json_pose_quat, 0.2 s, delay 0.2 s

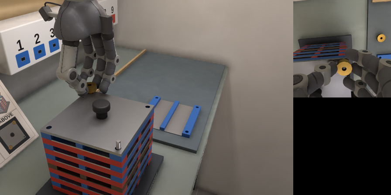R 646 193 201, 0 0 -100, 11 -99 0, 22, tips 0 -20 175, 30 13 175, 0 26 179, -30 13 176. Base. Camera 270 530 462, 47 -72 -51, -82 -57 4
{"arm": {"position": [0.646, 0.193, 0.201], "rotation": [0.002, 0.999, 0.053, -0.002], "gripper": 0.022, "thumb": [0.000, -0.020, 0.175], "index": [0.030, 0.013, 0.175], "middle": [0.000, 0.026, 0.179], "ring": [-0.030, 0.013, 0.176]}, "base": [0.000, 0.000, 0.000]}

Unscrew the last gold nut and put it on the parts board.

{"arm": {"position": [0.644, 0.191, 0.201], "rotation": [0.001, 0.890, 0.456, -0.002], "gripper": 0.008, "thumb": [0.000, -0.012, 0.172], "index": [0.030, 0.014, 0.176], "middle": [0.000, 0.014, 0.176], "ring": [-0.030, 0.014, 0.177]}}
